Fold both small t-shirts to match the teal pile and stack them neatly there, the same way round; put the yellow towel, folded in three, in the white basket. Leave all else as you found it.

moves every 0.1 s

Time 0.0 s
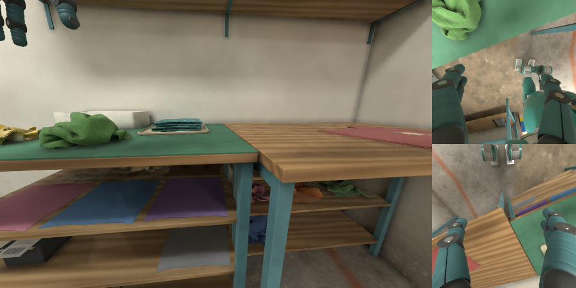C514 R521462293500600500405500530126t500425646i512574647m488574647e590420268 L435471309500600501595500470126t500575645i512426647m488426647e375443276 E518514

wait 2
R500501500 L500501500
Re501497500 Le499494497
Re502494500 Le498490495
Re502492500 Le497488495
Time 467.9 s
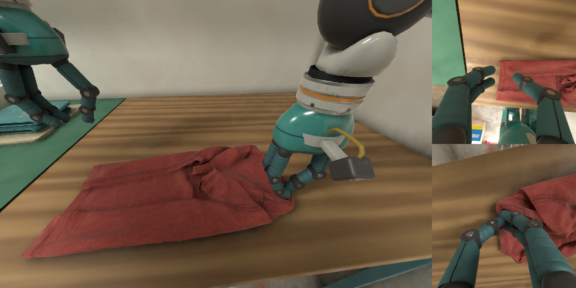C537 R531551288500600500400500503000t500493646i512501647m488504648e598477259 L434529310500600500599500514030t500524645i512477647m488477646e373454269 E514537

hold
hold
L505500500500501500500t500499500i500501500
R500500500 L511500499500503500500m500501500
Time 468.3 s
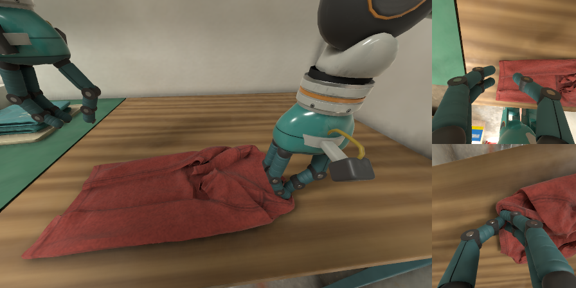C537 R531551288500600500400500503000t500493646i512501647m488504648e598477259 L436529310500600500599500513030t500524645i512478647m488477646e374454270 E514537

R500501500 L517501499500505500500
L522502498500506500500e510504514
R500501500 L527503497500507500500m500501500e515505518
R501501500 L531503496500508500500
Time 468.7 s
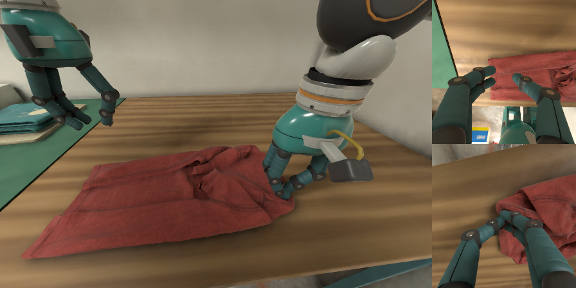C537 R531552288500600500400500503000t500493646i512501647m488504648e598478259 L446530309500600500600500504028t500523645i512478647m488478646e378456276 E514537

R501502500 L532504495500509500500
R500503500 L533505494500509500500
L532505494500509500500
R500501500 L531505494500509500500
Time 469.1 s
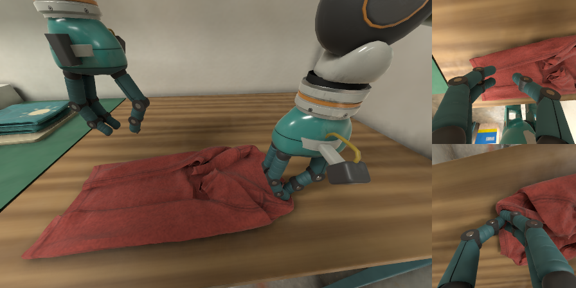C537 R531553288500600500400500503000t500493646i512501647m488504648e598478259 L460532306500600500600500490028t500523645i512478647m488478646e387461285 E514537

R500502500 L531505494500510500500
R500503500 L532506494500510499500
L531507493500510499500
R500502500 L531507492500511500500
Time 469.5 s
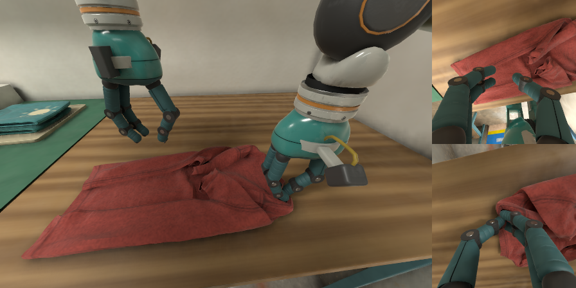C537 R531553288500600500400500503000t500493646i512501647m488504648e598478259 L473535303500600500597500475028t500523645i512478647m488478646e398466292 E514537

R500502500 L530507491500511500500e528506514
R500503500 L531509491500511500500
R500503500 L530510491500511500500
R500503500 L529510490500511500500
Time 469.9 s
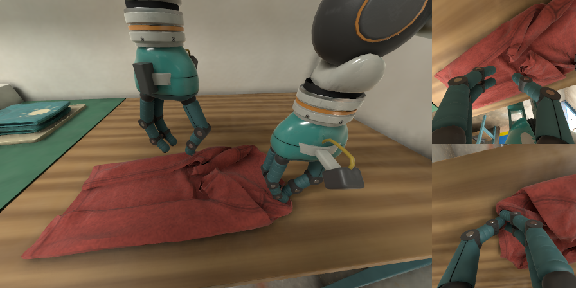C537 R531555288500600500400500503000t500493646i512501647m488504648e598479259 L486539299499600500591500460028t500523645i512478647m488478646e410469298 E514537

R500502500 L526509491500509499500
R500502500 L522508491500508499500
L516506493500506500500
R500501499 L511505496500504500500
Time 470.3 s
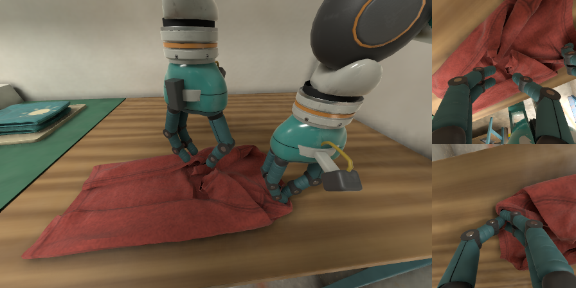C537 R531555288500600500400500503000t500493646i512501647m488504648e598480259 L495542296500600500587500450028t500523645i512478647m488478646e420473300 E514537

L506502498
L502501499500501500500
hold
hold
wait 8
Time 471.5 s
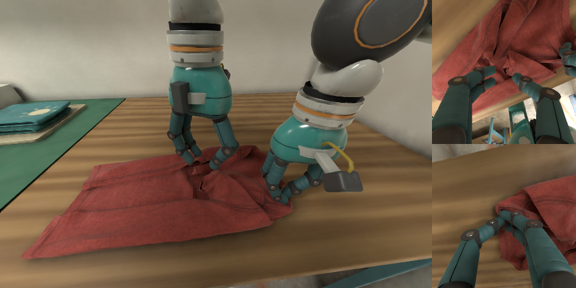C537 R531555288500600500400500503000t500493646i512501647m488504648e598480259 L496542296500600500586500449028t500523645i512478647m488478646e422473301 E514537

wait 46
L500502500
L501505500500500499500
L501509501
L501511501499500499500
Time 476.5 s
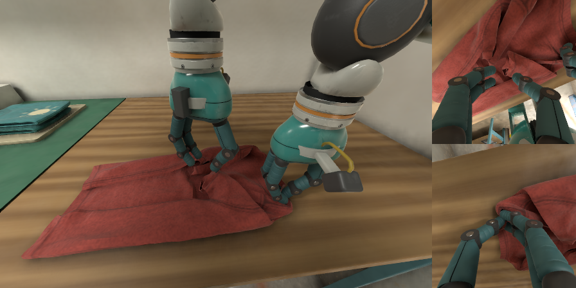C537 R531555288500600500400500503000t500493646i512501647m488504648e598480259 L496545296501600500586499449028t500523645i512478647m488478646e421475300 E514537

L502513501499500498500
L502515500
L501516500499500499500
L500516501
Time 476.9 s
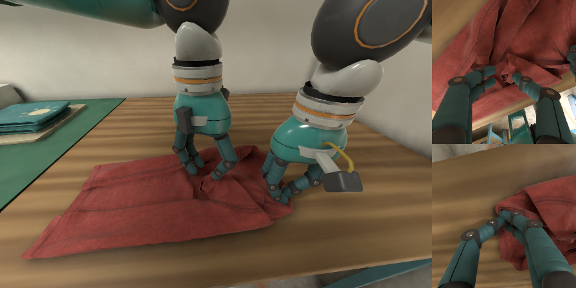C537 R531555288500600500400500503000t500493646i512501647m488504648e598480259 L497551296502600498586497449028t500523645i512478647m488478646e421479300 E514537

L499515500500500499500
L500512499
L500509500
L500506500
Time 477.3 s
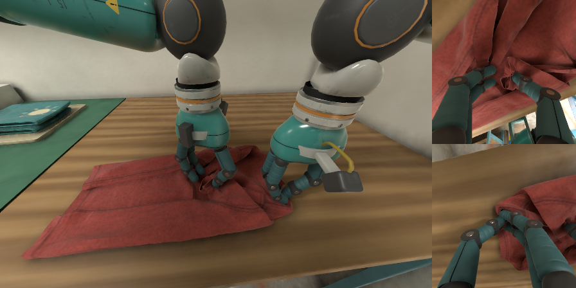C537 R531555288500600500400500503000t500493646i512501647m488504648e598480259 L497556296503600498586496449028t500523645i512478647m488478646e421482299 E514537

L500504500
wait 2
Li500499500
Lt500499500i500501500
L501500500t500495500i500505500m500504500
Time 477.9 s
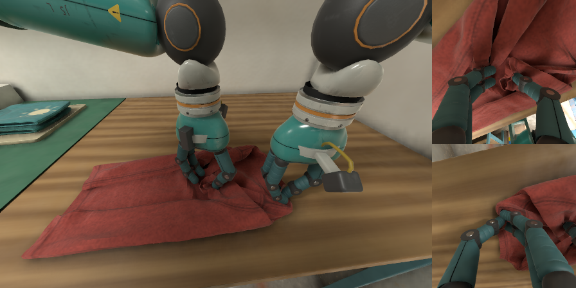C537 R531555288500600500400500503000t500493646i512501647m488504648e598480259 L497557296503600498586496449027t500523645i512479647m488478646e421482299 E514537

L502500499
L502500499t500495500i500505500m500504500
L502500499t500495500i500505500m500504500
L503500499t500495500i500505500m500504500
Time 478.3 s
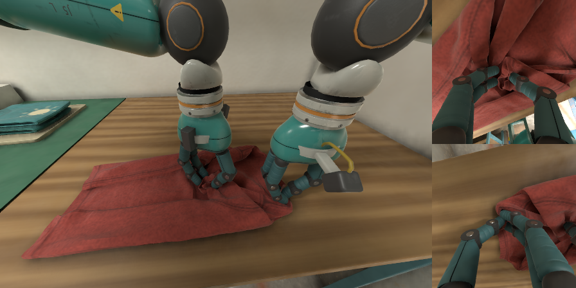C537 R531555288500600500400500503000t500493646i512501647m488504648e598480259 L498557295503600498586496449016t500517645i512485647m488483646e422482299 E514537

L503500499t500495500i500505500m500504500
L502501499t500495500i500505500m500504500
L502501498t500495500i500505500m500504500
L503500498t500495500i500506500m500504500
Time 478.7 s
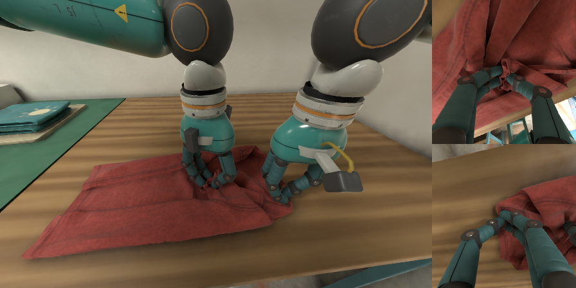C537 R531555288500600500400500503000t500493646i512501647m488504648e598480259 L499557295503600498586496449006t500511646i512490647m488487646e423483299 E514537

L503500498t500495500i500506500m500505500
Lt500495500i500506500m500505500
Lt500495500i500507499m500505500
Lt500494500i500507499m500505500
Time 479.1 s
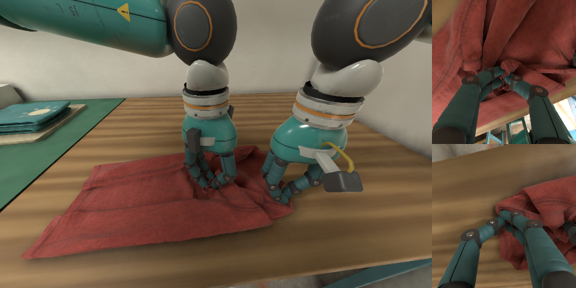C537 R531555288500600500400500503000t500493646i512501647m488504648e598480259 L499557294503600498586496449000t500508647i512494648m488492647e424483299 E514537

Lt500498499m500505500
Li500504499m500506500
Li500504498m500507499
Lt500491496i500508496m500505497
Lt500481491i500516492m500512493
Lt500472484i500523488m500519489
Lt500471482i500525486m500520488
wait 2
L500498500
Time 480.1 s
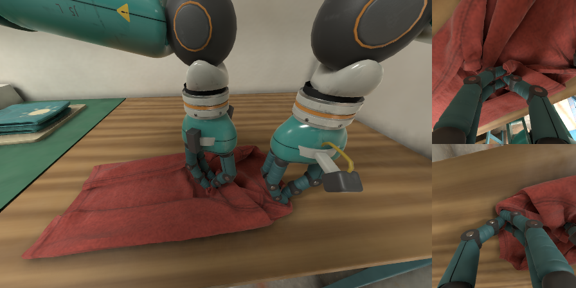C537 R531555288500600500400500503000t500493646i512501647m488504648e598480259 L499557294503600498586496449000t500507646i512496648m488496646e424483299 E514537

L500495501
L500492502
L500491502
L500490503
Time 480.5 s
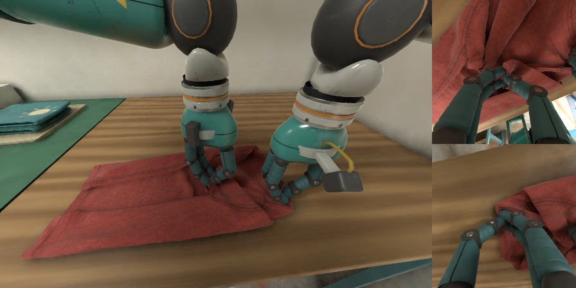C537 R531555288500600500400500503000t500493646i512501647m488504648e598480259 L499554295503600498586496449000t500506646i512496648m488496646e424481300 E514537

L500490505
L500492506500502501500
L500494508501504502500
L500497509501505502500
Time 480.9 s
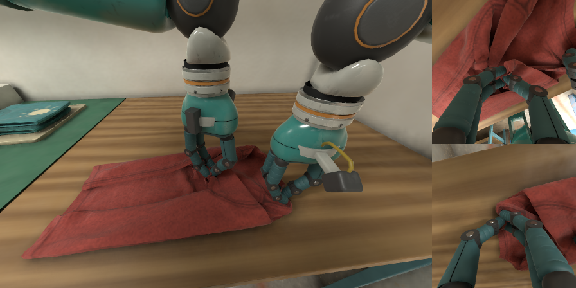C537 R531555288500600500400500503000t500493646i512501647m488504648e598480259 L499550297502600499584498447000t500506646i512496648m488496646e424479300 E514537

L500498509501504501500
L500499507501503501500m500519489
L500499506501503501500
L500500503
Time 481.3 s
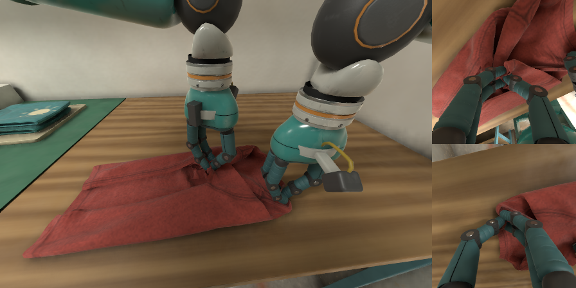C537 R531555288500600500400500503000t500493646i512501647m488504648e598480259 L499550301500600500581500442000t500506646i512496648m488496646e425478301 E514537

hold
hold
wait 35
L500500502
L500500504
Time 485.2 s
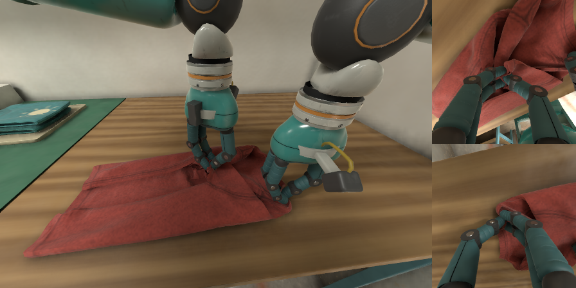C537 R531555288500600500400500503000t500493646i512501647m488504648e598480259 L499550301500600500581500442000t500507646i512496648m488496646e425478301 E514537

L500501506
L500501508
L500502508
L500503507
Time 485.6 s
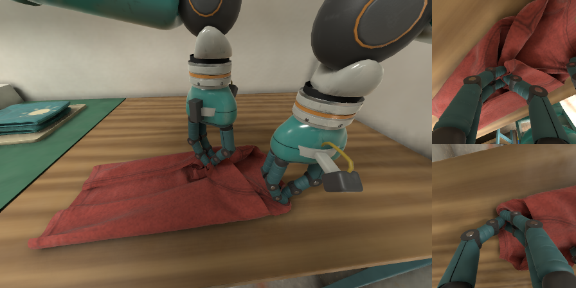C537 R531555288500600500400500503000t500493646i512501647m488504648e598480259 L499550304500600500581500442000t500507646i512496648m488496646e425478301 E514537

L500505505
L500507504
L499507503
L499505502
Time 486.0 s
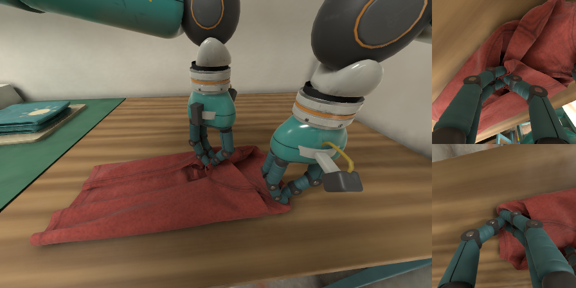C537 R531555288500600500400500503000t500493646i512501647m488504648e598480259 L499553306500600500581500442000t500507646i512496648m488496646e426479301 E514537

hold
hold
L500500500
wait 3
R500501500t500525484i500482489m500479488 Lt500476485i500521488m500516491
R501501500t500510492i500497495m500494494 Lt500491493i500506494m500503496
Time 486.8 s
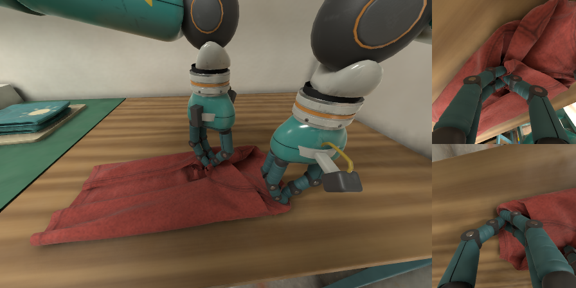C537 R531556288500600500400500503000t500493646i512501647m488504648e598480259 L499553306500600500581500442000t500507646i512496647m488496646e426479300 E514537

R501502500t500491498i500514499m500511498 L499500501t500509499i500489499m500488500
Rt500484500i500519500m500516499 Lt500515500i500484499m500483501
R501501500t500483501i500519501m500518501 Lt500518501i500482500m500482502
Rt500489501i500512501m500511501 Lt500511501i500488500m500489501
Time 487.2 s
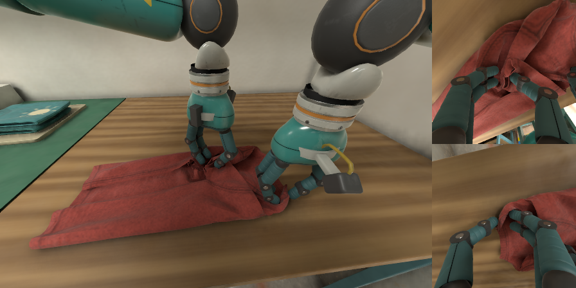C537 R532556288500600500400500503024t500479645i512519646m488520646e598480258 L499553306500600500581500442024t500521645i512481646m488480646e425479300 E514537

Rt500497500i500505500m500504500 Lt500504500i500495500m500496500
Ri500501500 Li500500501
Ri500499500m500499500 Lt500498499i500501500m500502499
Lt500494498i500504499m500505499
Lt500490497i500507498m500508498
hold
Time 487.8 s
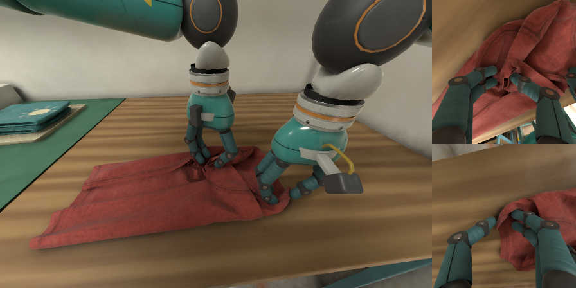C537 R532556288500600500400500503026t500478645i512521646m488521646e598480258 L499553306500600500581500442019t500518643i512481645m488482645e425479300 E514537

Lt500495499
Lt500500501i500501500m500501500
Lt500502502i500499501m500500501
Lt500503502m500499501
Lm500499501
hold
Lt500501501i500499501m500499501
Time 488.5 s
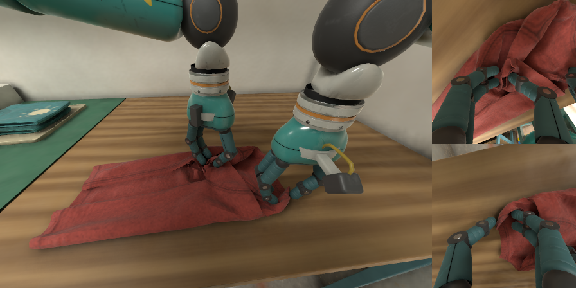C537 R532556288500600500400500503026t500478645i512521646m488521646e598480258 L499553306500600500581500442015t500516644i512484646m488485646e425479300 E514537

R504500501e502495500 L497499502t500501501
R509499501 L494497505
R512498501 L491494506
R511496501 L491490506i500501500
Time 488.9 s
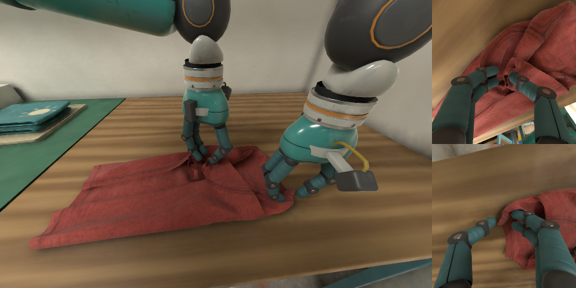C537 R535555288500600500400500503026t500478645i512521646m488521646e600478257 L496552308500600500581500442017t500517645i512483647m488484646e423478300 E514537

R508488501 L493483505
R505479501 L495477503
R503475501 L495476502
R502475500 L495478501500498500500t500505500i500496500m500495500
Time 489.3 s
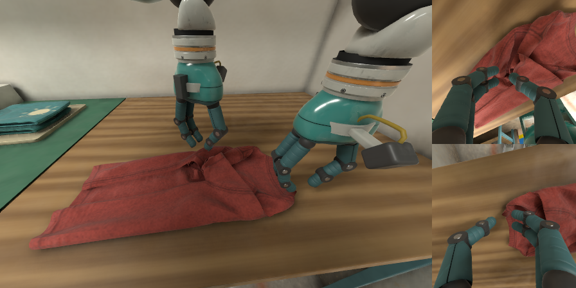C537 R537547289500600500400500503026t500478645i512521646m488521646e603473256 L493542310500600500581500442017t500517645i512483646m488484646e420473300 E514537

R501478500 L493483501500494500500
R500481499 L491487500499490500500i500496500
R499484499 L487489500500488500500e488489498
R498485498 L484489500500488500500
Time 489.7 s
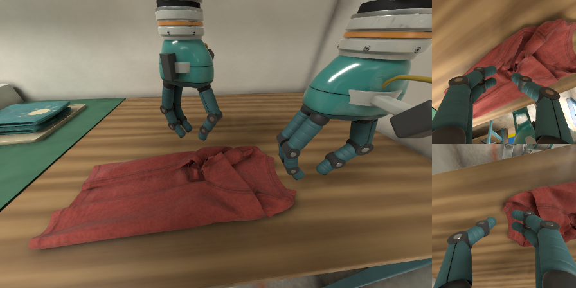C537 R537539288500600500400500503026t500478645i512521646m488521646e604469256 L489536310501600500589500454026t500522645i512479646m488479646e416469300 E514537

R498486497 L481490499500488501500
R498486496 L479491499500488501500
R497488495 L476492498500488500500
R496489495 L474493498500488500500
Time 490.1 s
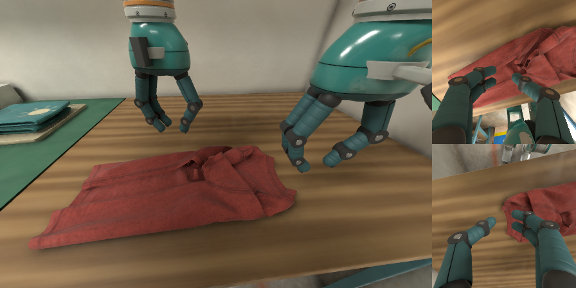C537 R536533286500600500400500503026t500478645i512521646m488521646e604466256 L479532309500600501596500471026t500522645i512479646m488479646e407465297 E514537

R495490494 L471494498499487500500
R495492494 L470495498499488500500
R495494494 L472497497500489500500
R495496494 L475498497500491500500
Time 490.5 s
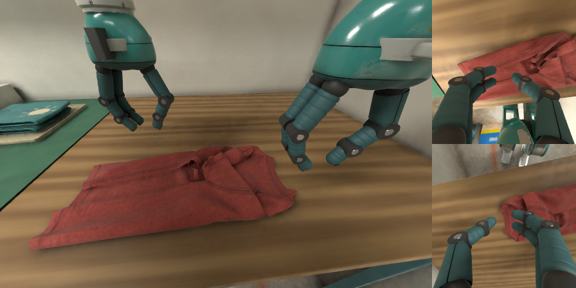C537 R534530284500600500400500503026t500478645i512521646m488521646e603464257 L467531308500600500599500488026t500522645i512479646m488479646e396462291 E514537

R495498496 L480499498500494500500
R496499497 L486500499500495500500
L493500499
hold
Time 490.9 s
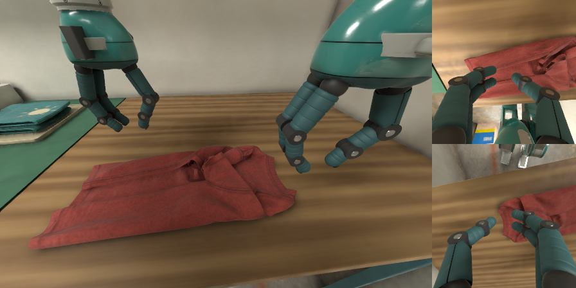C537 R533529283500600500400500503026t500478645i512521646m488521646e603464257 L462530308501600500600499494026t500522645i512479647m488479646e390461287 E514537

hold
hold
L501500501
L503500502 B499501502
L506500504500501500500 B498502506
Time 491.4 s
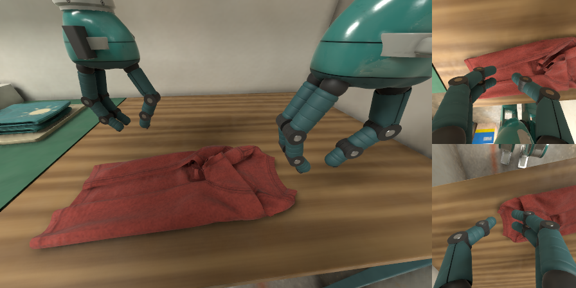C537 R533529283500600500400500503026t500478645i512521646m488521646e603463257 L463530308500600500600500493026t500522645i512479647m488479646e391461288 E514537

L509500505500502500500 B496503509
L512500506500503500500 B495503511
L516500506500503500500 B494504513
L519500507500503500500 B494505515
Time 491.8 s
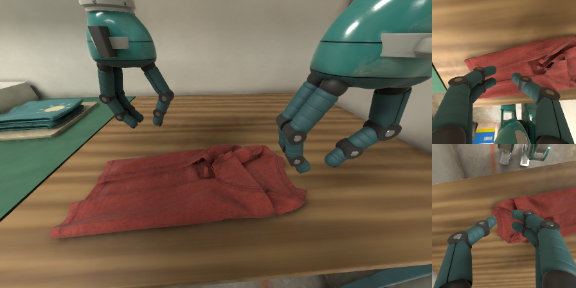C537 R533529283500600500400500503026t500478645i512521646m488521646e603464257 L469530311500600500599500489026t500522645i512479647m488479646e397462292 E514537

L521500509500503500500 B493506517
L522500510500504500500 B492506519
L524500510500504500500 B491506521
L527500509501504500500 B490507522
